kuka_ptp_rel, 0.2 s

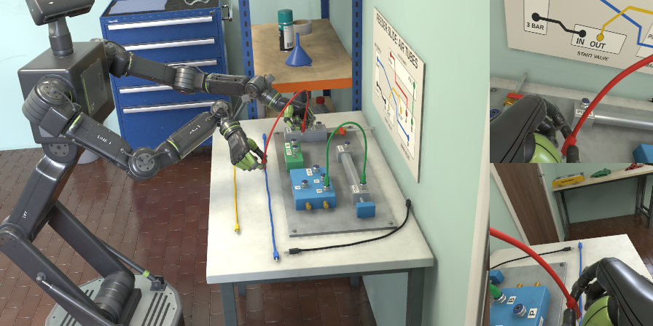R joints 49 -1 -46 72 -26 -105 139, 638 -111 934, 73 -5 -68, -6 -100 1, 1, tips 19 35 106, 19 57 107, 7 45 63, -10 43 56, -22 42 51. L joints 58 27 -53 62 45 -38 74, 732 156 927, 34 -66 -68, -89 -46 1, 1, tips 18 -35 106, 18 -57 108, 7 -45 62, -10 -43 56, -22 -42 51. Torso joints 426. Base. Camera 898 -1755 1802, -17 87 -46, 99 15 -8

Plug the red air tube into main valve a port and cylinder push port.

R: PTP_REL {A1 0.24, A2 -0.23, A3 0.08, A4 -0.99, A5 0.14, A6 0.54, A7 0.13}
R: GRIP(0.0)
L: PTP_REL {A1 0.27, A2 -0.48, A3 -0.13, A4 -1.21, A5 0.59, A6 0.37, A7 -0.76}
L: GRIP(0.0)
L: SET_index({index_x 0.1, index_y 0.2, index_z -1.8})
SET_base({forward 7.9, left 1.7, turn_left 0.00})
